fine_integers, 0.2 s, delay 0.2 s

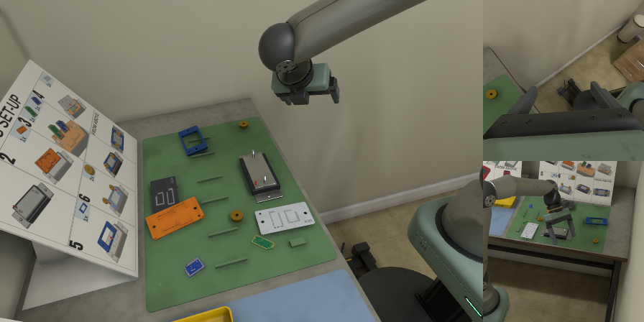R 304 -315 136, -51 -41 -75, -78 58 21, 100. Camera 596 238 498, -15 -73 -67, -97 26 -6
30378,-31457,13631,11758,-21286,1596,9970

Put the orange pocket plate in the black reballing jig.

35079,-29525,12858,6758,-26314,1998,9070
